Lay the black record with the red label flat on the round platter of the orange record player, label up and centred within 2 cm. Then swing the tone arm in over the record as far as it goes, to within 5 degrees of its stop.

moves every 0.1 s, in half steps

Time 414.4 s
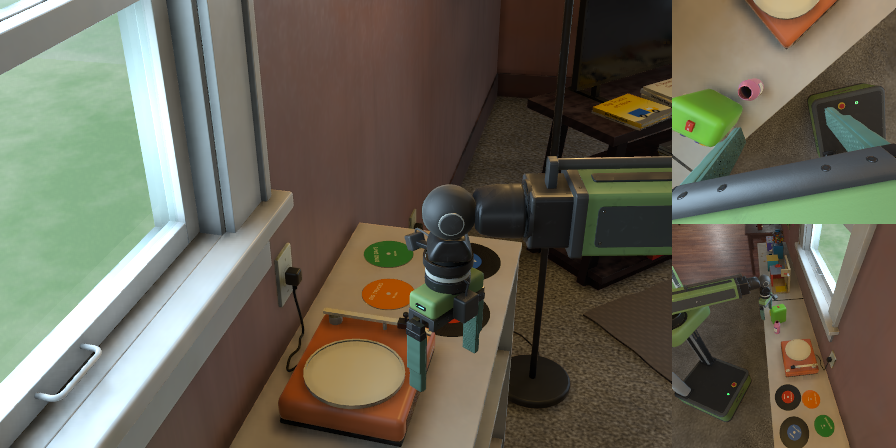C530 R531706490500600500573500569110e556639489

R500500500500500500470
R502500508499502502500
R504500519497504505500
R508498542490506510500
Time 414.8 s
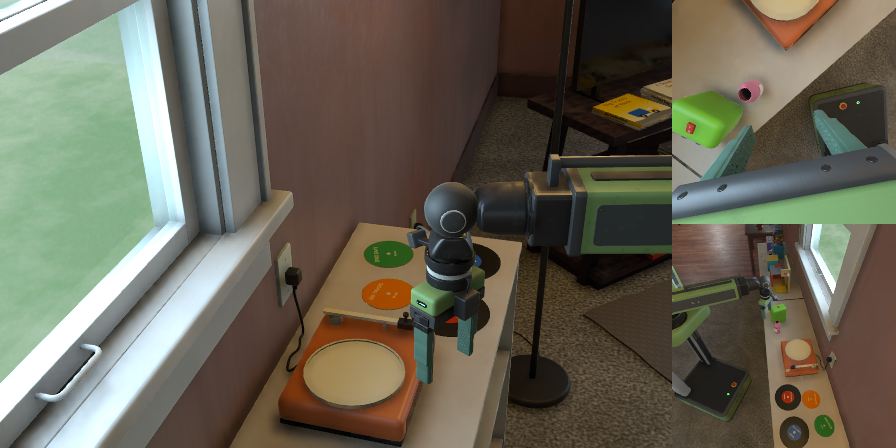C530 R531706491499600499573501568081e557639490

R510496566484510516500
R503494590481512521500
R489488607480516525500
R481484618481516528500
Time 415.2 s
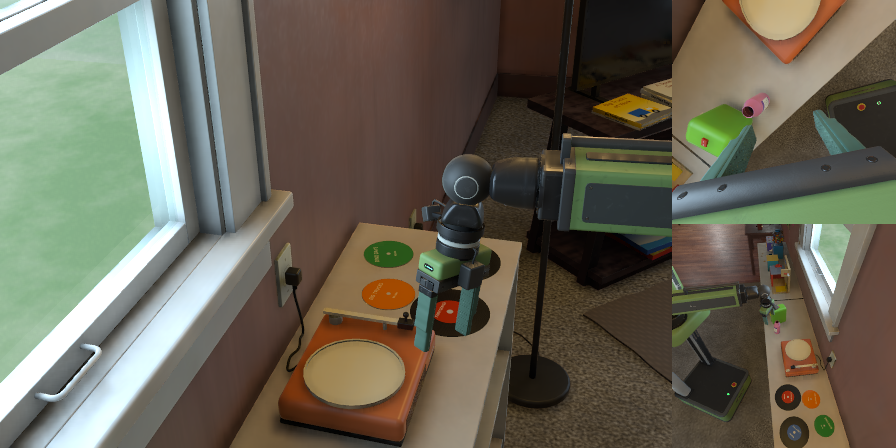C530 R531704508485598487577520560080e565639507

R482480624479518530500
R489476629479518530500
R498470630481518531500
R506466628484518530500
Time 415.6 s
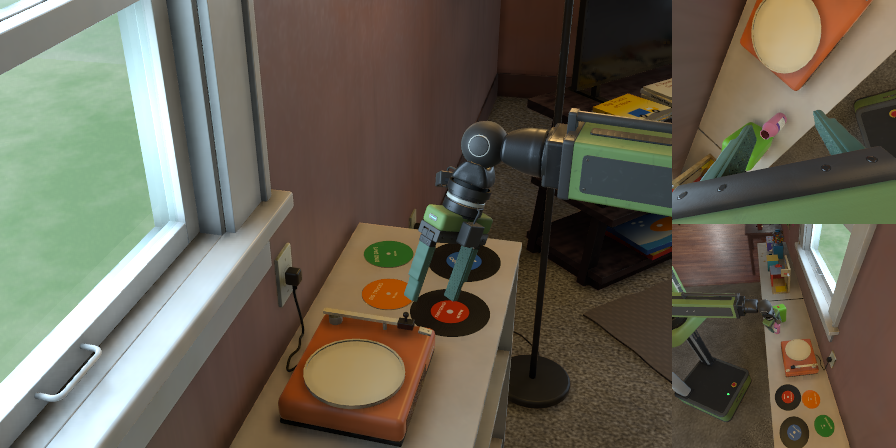C530 R529700530465591478577541548080e573639531

R515462625484516530500
R522458622484516530500
R527456619486518531500
R532452615486518531500
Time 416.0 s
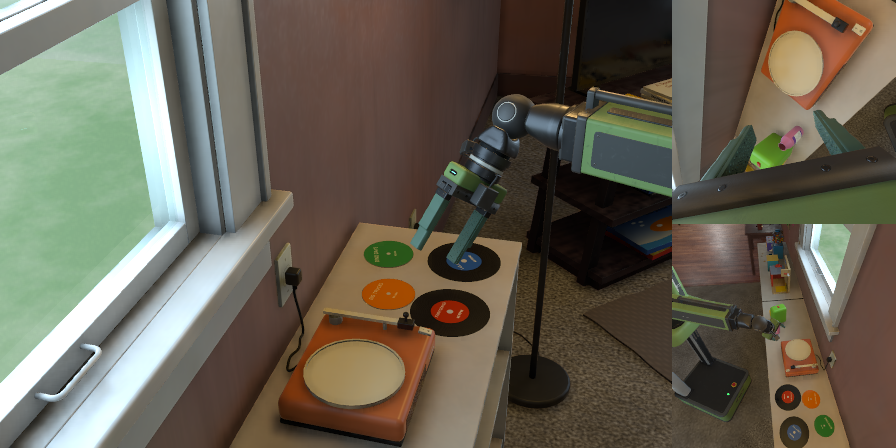C530 R533693550449582474573558537080e586638551

R537448608487518533500
R540444603487518533500
R542442597487518533500
R543438593489518534500
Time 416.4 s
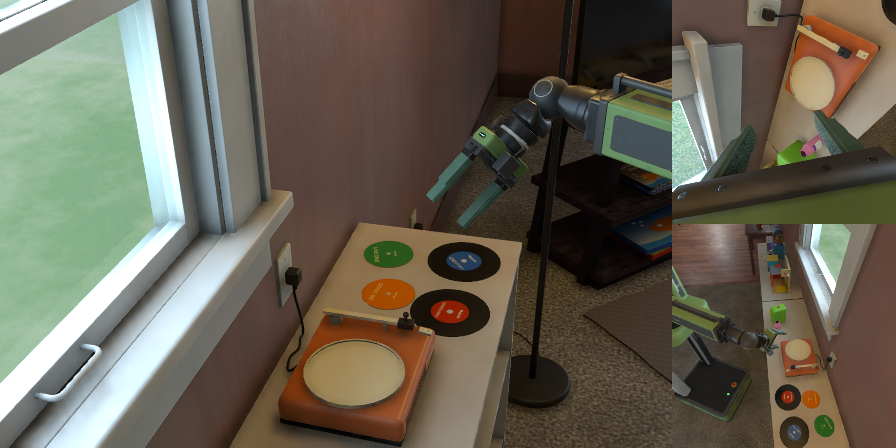C530 R541682571429565474562576522080e602638567

R544434587489516534500
R542432587490516535500
R538430589490518535500
R530426597492518536500
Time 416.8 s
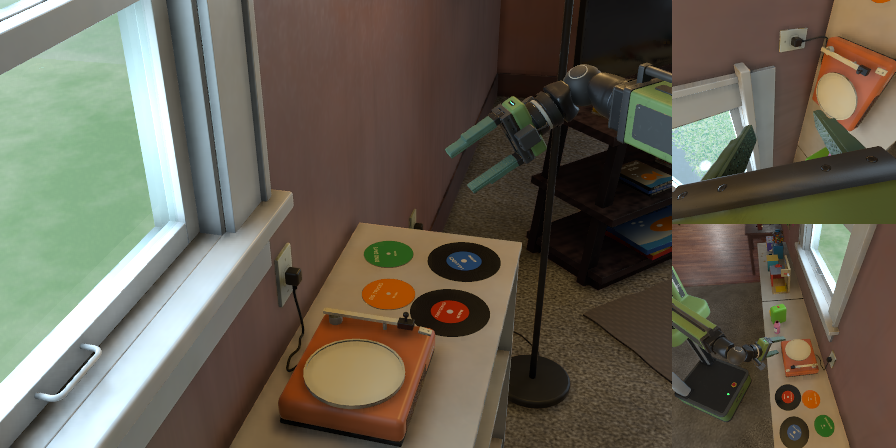C530 R548670587415547479546588511080e616638578

R526424606492518536500
R521424610493516534500
R519428606494516533500
R515438588495514528500
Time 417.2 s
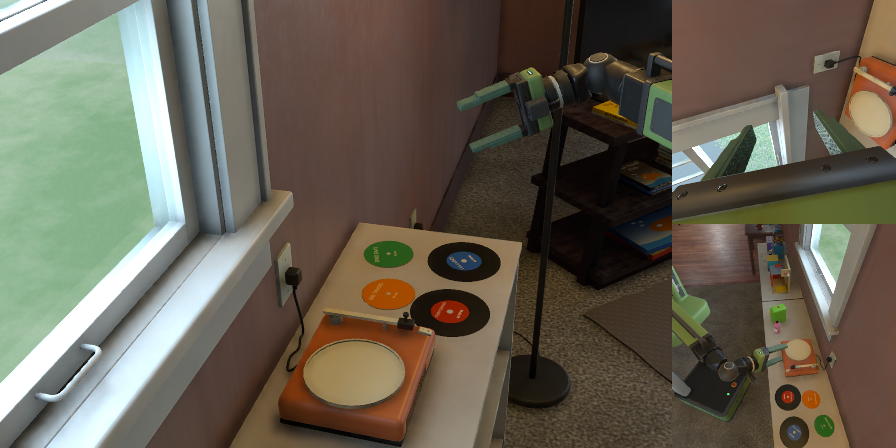C530 R552657606405528486528596504080e625638590

R512452564497510522500
R505470538498506513500
hold
hold
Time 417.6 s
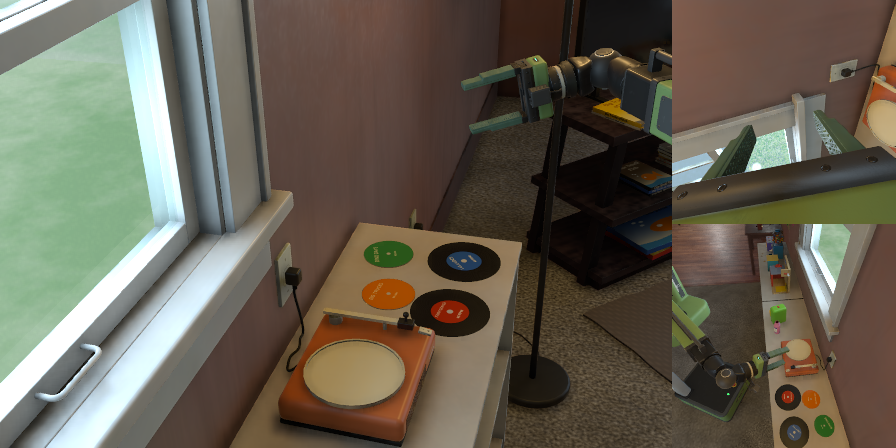C530 R554653612403521489521598502080e627638596

R500498500
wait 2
R500502500
R500506500e500508500
R500514500e500516500
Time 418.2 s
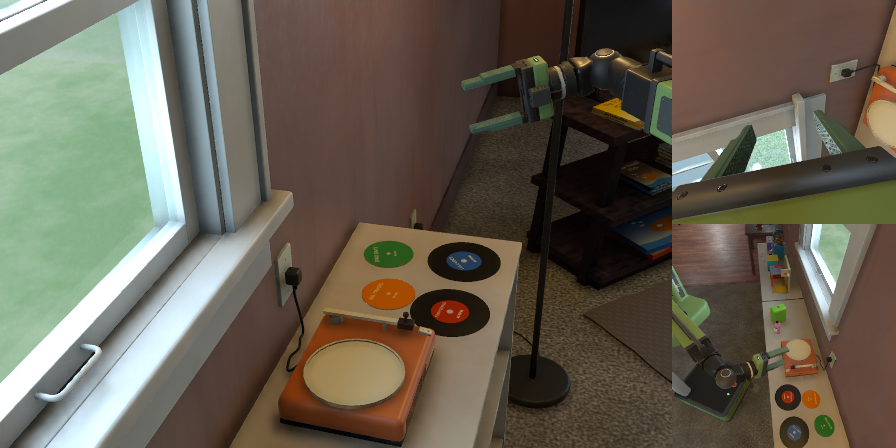C530 R554653612403521490521598502080e628639596

R500522500e500524500
R499530502e500532500
R499538502e500540500
R500546500e500546500
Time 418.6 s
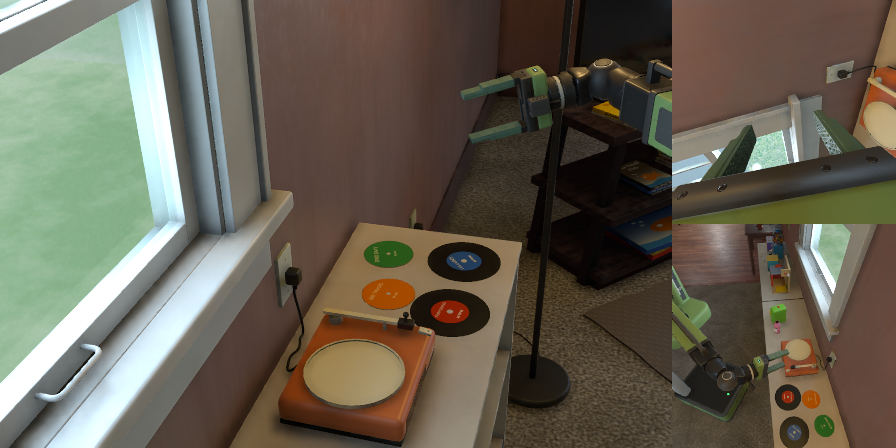C530 R554659612403521490521598502080e627644596

R500554500e498550499
R500560500e498552499
R500566500e497554501
R500564500e498554499
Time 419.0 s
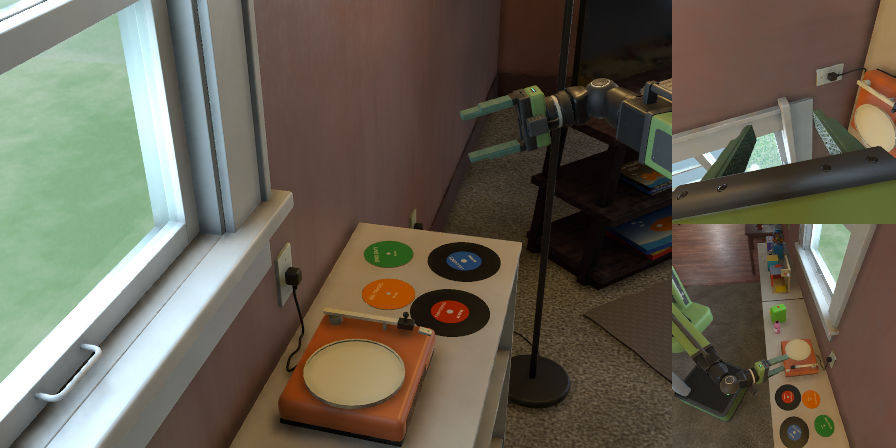C530 R554669612403522490522598502080e627653596

R500560500e498554499
R500560500e500554500
R500560500e500554500
R500560500e500554500
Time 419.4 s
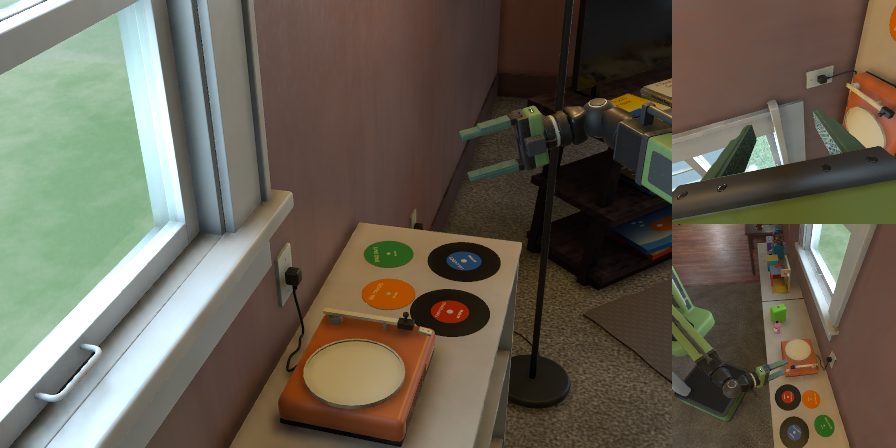C530 R554679612403522490522598502080e627663596

R500558500e500554500
R500558500e500554500
R500558500e500554500
R500558500e500554500
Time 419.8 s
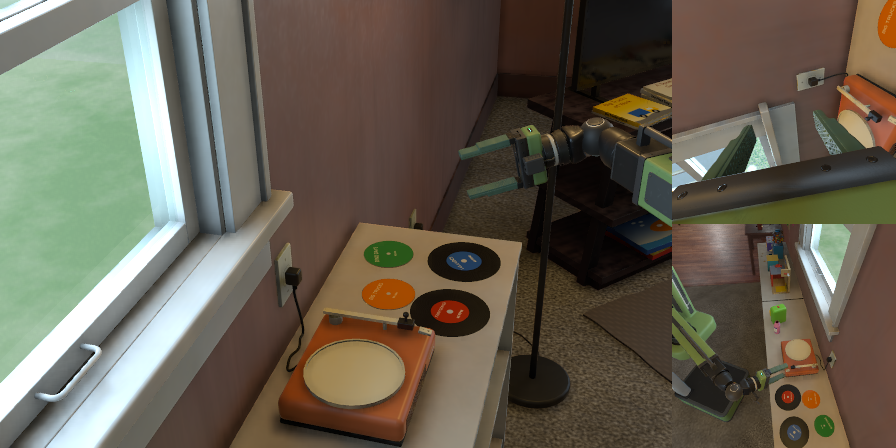C530 R554688612403522490522598502080e627673596

R500558500e500554500
R499560502e500554500
R499560502e499554502
R500562500e500554500
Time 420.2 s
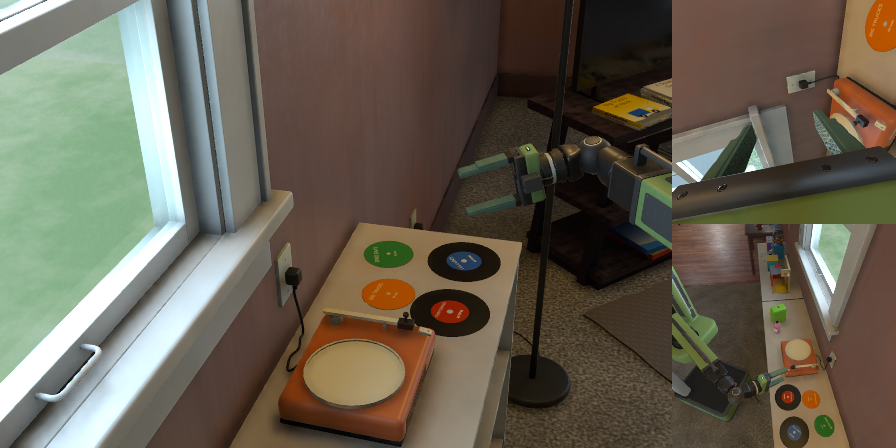C530 R554699612403522490522598502080e627683596

R500558500e500554500
R500558500e500554500
R500558500e500554500
R500560500e500554500
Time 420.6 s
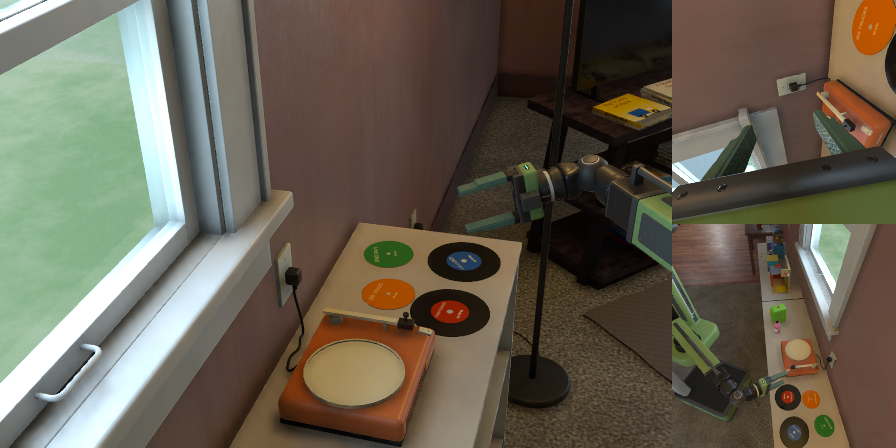C530 R554709612403522490522598502080e627693596

R500560500e500554500
R500560500e500554500
R500558500e500554500
R500558500e500554500
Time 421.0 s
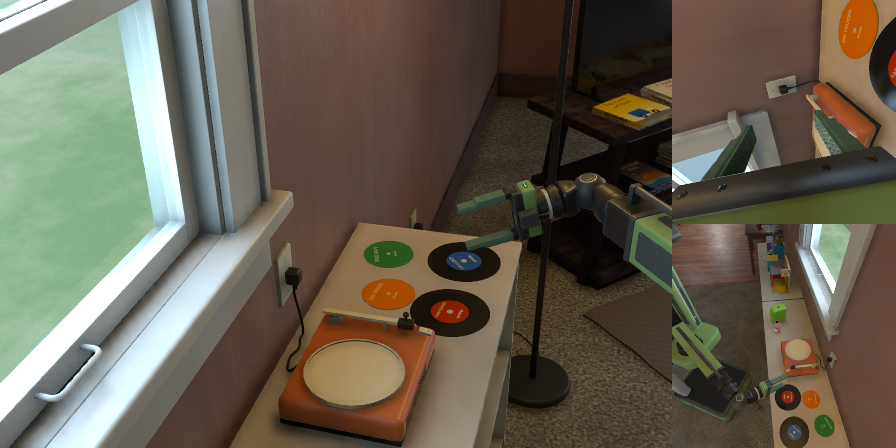C530 R554719612403522490522598502080e627703596

R500560500e500554500
R500558500e500554500
R500558500e500554500
R500558500e500554500
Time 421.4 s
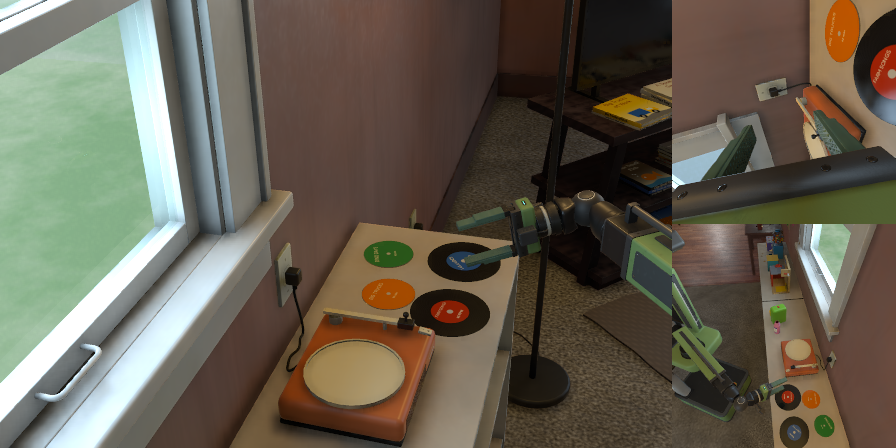C530 R554729612403522490522598502080e627713596

R500560500e500554500
R500558500e500554500
R500558500e500554500
R500558500e500554500
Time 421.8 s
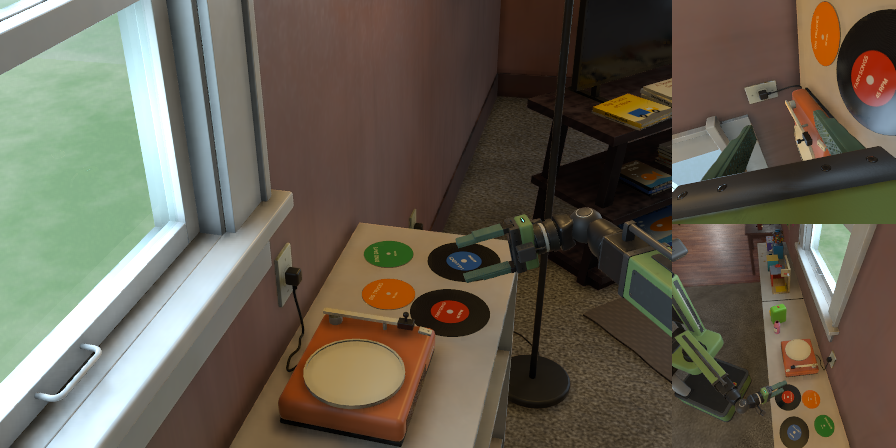C530 R554738612403522490522598502080e627723596

R500558500e500554500
R499554502e500554500
R499548502e500554500
R500540500e502548501
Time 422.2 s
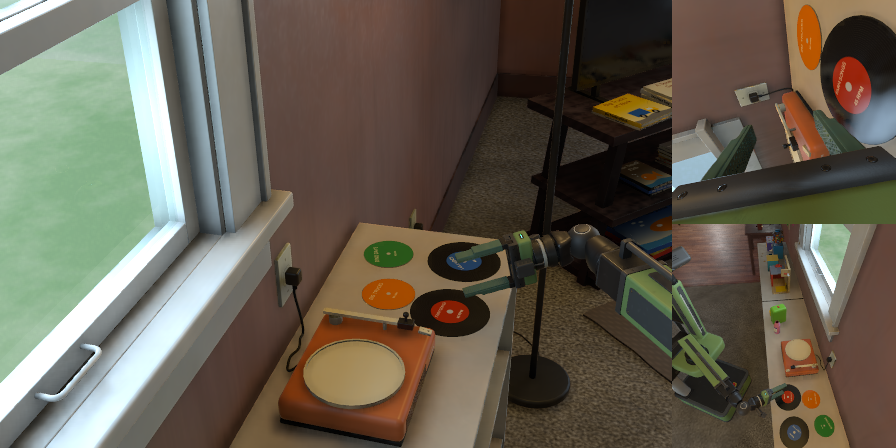C530 R554748612403521490521598502080e627733596

R500532500e501536498
R500522500e500524500
R500514500e500516500
hold
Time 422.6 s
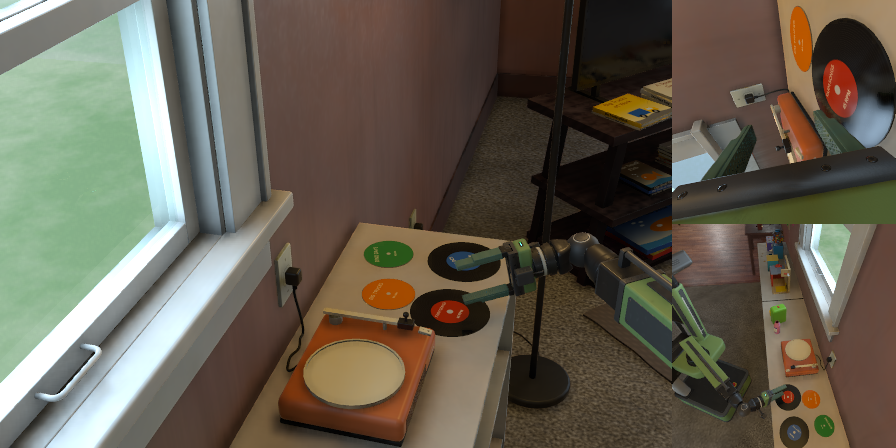C530 R554752612403521490520598502080e627738596

hold
hold
R493516507500500493500
R488532514502500487500
R482544519503500482500
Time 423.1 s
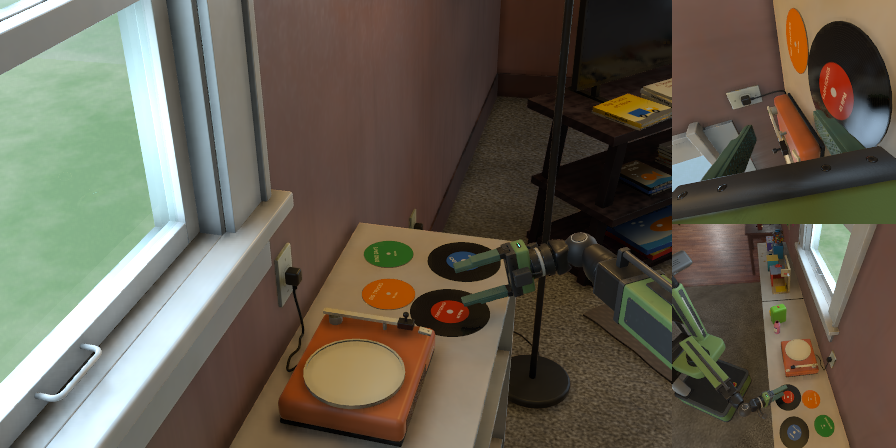C530 R553754613403523490523597502080e626738597

R484544520504500481500
R488538514501500484500
R491530506502500487500
R496524499501500488500
